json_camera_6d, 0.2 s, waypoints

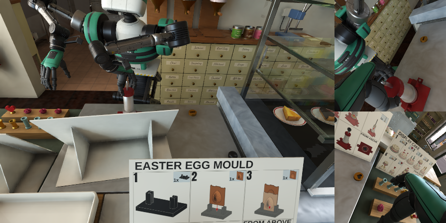R -495 -141 857, -5 80 60, -17 59 -79, 96, tips 15 -12 123, 21 106 124, 4 106 125, -13 107 122, -28 104 102. L -175 -95 806, -5 79 62, -49 52 -70, 49, tips 17 -15 124, 25 -79 125, 7 -79 126, -10 -43 56, -22 -42 51. Base. Camera 607, 5 -79 -60
{"right": {"position": [-0.495, -0.141, 0.857], "rotation": [0.984, 0.143, -0.106, -0.170, 0.589, -0.790], "gripper": 0.096, "thumb": [0.015, -0.012, 0.123], "index": [0.021, 0.106, 0.124], "middle": [0.004, 0.106, 0.125], "ring": [-0.013, 0.107, 0.122], "little": [-0.028, 0.104, 0.102]}, "left": {"position": [-0.175, -0.095, 0.806], "rotation": [0.868, 0.340, -0.361, -0.494, 0.517, -0.700], "gripper": 0.049, "thumb": [0.017, -0.015, 0.124], "index": [0.025, -0.079, 0.125], "middle": [0.007, -0.079, 0.126], "ring": [-0.010, -0.043, 0.056], "little": [-0.022, -0.042, 0.051]}, "base": [0.000, 0.000, 0.000]}

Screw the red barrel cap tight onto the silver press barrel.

{"right": {"position": [-0.495, -0.141, 0.857], "rotation": [0.984, 0.143, -0.105, -0.170, 0.590, -0.789], "gripper": 0.096, "thumb": [0.015, -0.012, 0.123], "index": [0.021, 0.106, 0.124], "middle": [0.004, 0.106, 0.125], "ring": [-0.013, 0.107, 0.122], "little": [-0.028, 0.104, 0.102]}, "left": {"position": [-0.176, -0.095, 0.805], "rotation": [0.972, 0.175, -0.158, -0.232, 0.585, -0.777], "gripper": 0.055, "thumb": [0.016, -0.011, 0.124], "index": [0.025, -0.081, 0.125], "middle": [0.007, -0.081, 0.126], "ring": [-0.010, -0.043, 0.056], "little": [-0.021, -0.041, 0.051]}, "base": [0.000, 0.000, 0.000]}
